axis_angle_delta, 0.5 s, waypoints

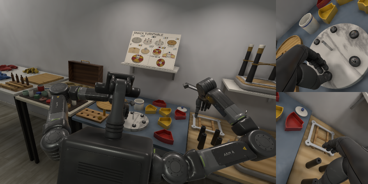R 539 -388 194, 0 0 -100, 92 -39 0, 96, tips 15 -12 123, 21 106 124, 4 106 125, -13 107 122, -28 104 102. L 539 69 65, 0 0 -100, -98 18 0, 4, tips 15 -37 124, 24 -56 125, 6 -57 125, -10 -40 65, -21 -39 59. Base. Camera -282 -138 594, 92 14 -37, 18 -98 8

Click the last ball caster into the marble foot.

right position: 0.0 -0.1 -0.1; thumb: 0.0 0.0 0.0
left position: 0.1 0.7 -2.5; rotation: 0.65 -0.14 -0.75 0.6; gripper: 0.5; thumb: 0.0 0.0 0.0; index: 0.0 0.0 0.0; middle: 0.0 0.0 0.0; ring: 0.0 0.0 0.0; little: 0.0 0.0 0.0
base: 0.0 0.0 0.0
